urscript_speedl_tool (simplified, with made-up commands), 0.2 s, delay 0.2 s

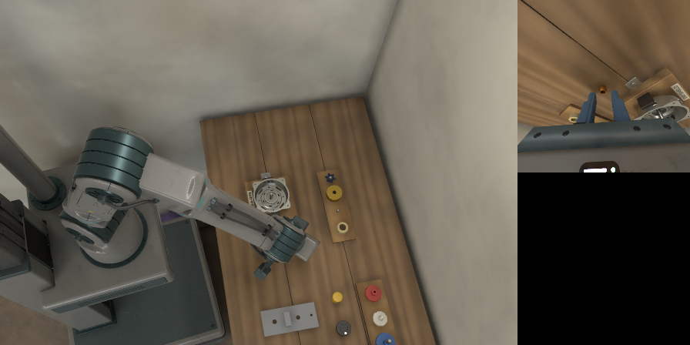R 93 1162 357, 21 93 31, -83 0 56, 25. Camera 2053, 0 91 40, 100 -1 0

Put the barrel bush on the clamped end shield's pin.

speedl(in_tool([-0.011, -0.004, -0.022, 0.00, 0.70, 0.03]), a=5)
rq_move(197)
